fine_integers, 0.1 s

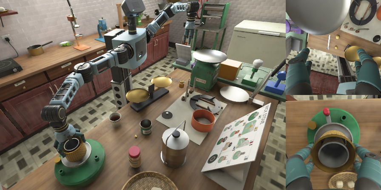R 74 -791 179, 0 0 -100, 33 94 0, 90, tips 19 -52 131, 19 54 131, -19 54 131, -19 -52 132. L 435 183 419, 0 0 -100, 0 -100 0, 112, tips 19 66 131, 19 -66 131, -19 -66 131, -19 66 131. Base. Camera 599 -1045 815, -34 71 -61, 92 39 -5
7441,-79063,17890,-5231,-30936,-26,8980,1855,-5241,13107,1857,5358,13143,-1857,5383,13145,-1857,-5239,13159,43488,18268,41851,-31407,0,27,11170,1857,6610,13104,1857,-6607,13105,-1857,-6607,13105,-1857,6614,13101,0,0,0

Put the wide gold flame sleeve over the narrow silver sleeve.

7410,-79034,17292,-5236,-30937,-28,7479,1800,-3749,13207,1957,3347,13250,-1757,3268,13250,-1757,-3145,13258,43487,18277,41851,-31416,0,16,11170,1857,6610,13104,1857,-6607,13105,-1857,-6607,13104,-1857,6614,13101,-5,-9,2
